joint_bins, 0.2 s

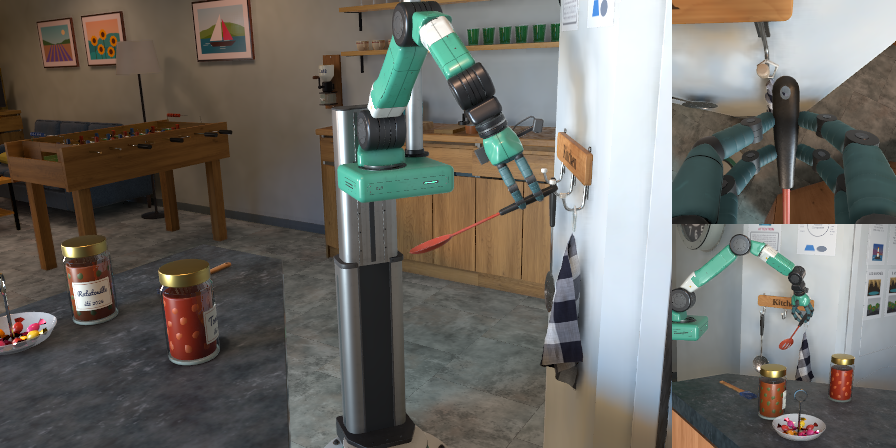R joints 2 41 82 33 50 5, 665 87 172, 20 41 -89, 90 -44 0, 18, tips 19 -15 146, 18 19 146, -18 18 146, -18 -14 146. Torso joints 895. Camera 1779 -641 484, -93 27 -26, 29 96 -5

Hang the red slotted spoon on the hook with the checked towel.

128 128 128 128 128 128 7 128 128 128 128 128 128 128 128 128 128 128 128 128
